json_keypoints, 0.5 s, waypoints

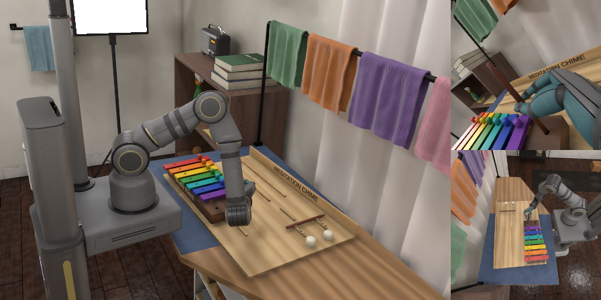R 400 -29 136, 0 99 -16, 100 -1 0, 0, tips 13 31 105, 13 48 106, 5 34 55. Base. Camera -250 -1035 838, 46 77 -44, 87 -49 4
{"arm": {"points": [399.2, -146.9, 156.1, 389.7, -28.5, 136.3, 409.7, -28.6, 136.2], "thumb": [12.8, 31.3, 104.6], "index": [13.3, 48.4, 105.5], "middle": [4.7, 34.1, 55.2]}, "base": [0.0, 0.0, 0.000]}

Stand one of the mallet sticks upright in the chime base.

{"arm": {"points": [398.8, -146.6, 147.3, 389.4, -28.2, 127.5, 409.4, -28.3, 127.4], "thumb": [13.8, 38.3, 102.6], "index": [14.2, 42.1, 103.6], "middle": [4.4, 34.7, 55.9]}}
